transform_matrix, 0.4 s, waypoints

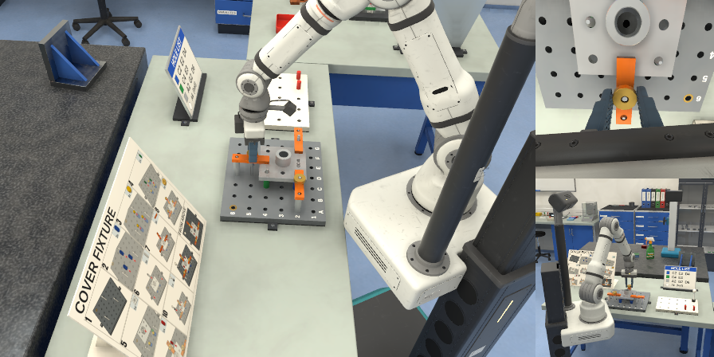R 379 349 948, 0 0 -100, -94 35 0, 29. Base. Camera -497 773 1816, 63 -34 -70, -44 -90 4
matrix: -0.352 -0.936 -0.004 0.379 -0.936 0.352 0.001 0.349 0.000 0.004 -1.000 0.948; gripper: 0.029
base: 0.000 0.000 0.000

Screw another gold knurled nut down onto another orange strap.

matrix: -0.974 -0.227 -0.002 0.379 -0.227 0.974 0.003 0.349 0.002 0.003 -1.000 0.948; gripper: 0.019
